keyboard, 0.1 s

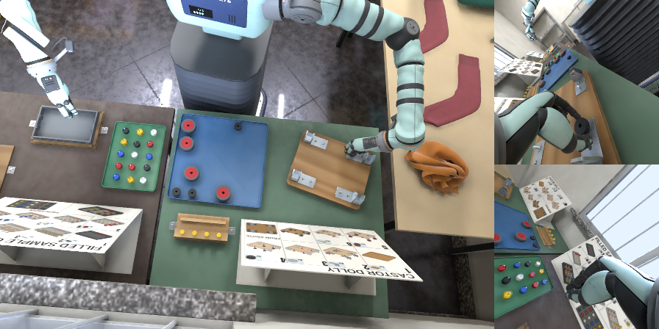R -418 846 430, 6 98 -16, 37 -17 -91, 0, tips 12 34 104, 18 42 105, 4 41 105. L 415 1026 403, 1 100 0, 100 -1 2, 19, tips 12 -18 104, 13 -61 106, 6 -37 58. Base. Camera 1065, 6 94 32, 100 -6 0

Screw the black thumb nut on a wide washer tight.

L> f1 q12 x1
